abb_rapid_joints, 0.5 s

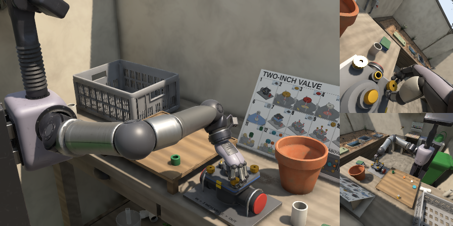R joints 144 70 31 103 71 96 -65, 444 -425 122, 0 1 -100, -1 -100 -1, 25, tips 13 20 104, 20 58 105, 5 58 105, -8 34 52. Torso joints 774. Base. Camera -179 -1133 768, 46 78 -42, 85 -53 -4
MoveAbsJ [144.2,69.8,31.1,103.1,71.3,95.5,-65.0], vmax, fine, tool0;
g_MoveTo 25.2;
Set_thumb [13.1,20.4,104.5];
Set_index [20.5,58.0,104.9];
Set_middle [5.2,58.4,105.0];
Set_ring [-8.2,33.9,52.4];
Set_torso [774.1];
Set_base [0.0,0.0,0.0];

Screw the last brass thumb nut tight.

MoveAbsJ [153.6,100.1,38.6,113.5,58.0,79.8,-130.7], vmax, fine, tool0;
g_MoveTo 26.0;
Set_thumb [13.1,19.7,104.4];
Set_index [20.3,58.4,105.0];
Set_middle [5.2,59.4,104.8];
Set_ring [-8.2,33.8,53.4];
